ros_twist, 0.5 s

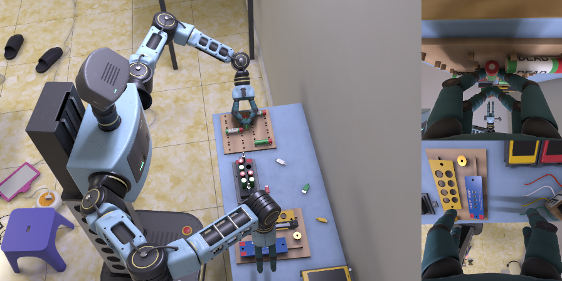R 502 -247 155, 0 0 -100, 19 -98 0, 112, tips 19 -66 131, 19 66 131, -19 66 131, -19 -66 131. L 412 298 35, 12 -76 -64, 99 17 -1, 13, tips 18 15 130, 19 -15 130, -19 -5 130, -19 7 131. Base. Camera 531 -813 1411, -14 59 -80, 99 11 -9

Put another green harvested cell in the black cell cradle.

right_twist: {linear: {x: 0.001, y: 0.000, z: 0.000}, angular: {x: 0.00, y: 0.00, z: 0.00}}
right_gripper: {position: 0.112}
right_thumb: {thumb_x: 0.000, thumb_y: 0.000, thumb_z: 0.000}
right_index: {index_x: 0.000, index_y: 0.000, index_z: 0.000}
right_middle: {middle_x: 0.000, middle_y: 0.000, middle_z: 0.000}
right_ring: {ring_x: 0.000, ring_y: 0.000, ring_z: 0.000}
left_twist: {linear: {x: 0.003, y: -0.002, z: 0.047}, angular: {x: 0.06, y: 0.07, z: 0.06}}
left_gripper: {position: 0.000}
left_thumb: {thumb_x: 0.000, thumb_y: -0.012, thumb_z: -0.007}
left_index: {index_x: 0.000, index_y: 0.017, index_z: -0.010}
left_middle: {middle_x: 0.000, middle_y: 0.015, middle_z: -0.013}
left_ring: {ring_x: 0.000, ring_y: -0.015, ring_z: -0.012}
cmd_vel: {linear: {x: 0.000, y: 0.000}, angular: {z: 0.000}}
